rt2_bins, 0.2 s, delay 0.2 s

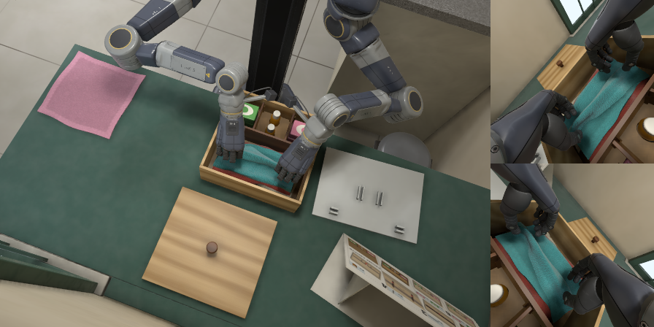R 455 34 82, -7 0 -100, 94 33 -7, 25, tips 15 28 124, 21 67 125, 4 69 125, -12 66 122, -28 68 109. L 457 190 83, -7 0 -100, -93 35 7, 30, tips 15 -25 124, 21 -69 125, 4 -70 125, -12 -70 122, -27 -72 109. Base. Camera 896 139 1130, -36 -6 -93, -32 94 7

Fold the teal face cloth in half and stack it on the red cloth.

0 128 128 128 128 128 128 172 128 128 129 128 128 128 128 128 128 128 128 128 128 128 128 128 128 128 129 127 128 171 128 128 128 128 128 128 128 128 128 128 128 128 128 128 128 128 128 128
